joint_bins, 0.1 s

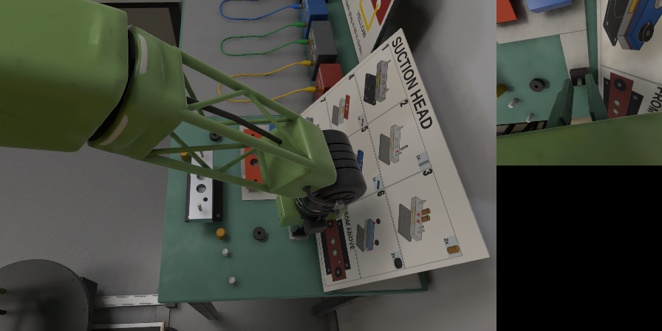R joints 7 40 93 0 46 91, 902 -102 26, 0 0 -100, 99 -14 0, 22. Torso joints 537. Base. Camera 726 -272 674, 16 45 -88, 95 -30 2

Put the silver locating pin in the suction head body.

128 128 128 128 128 128 54 128 128 128 128
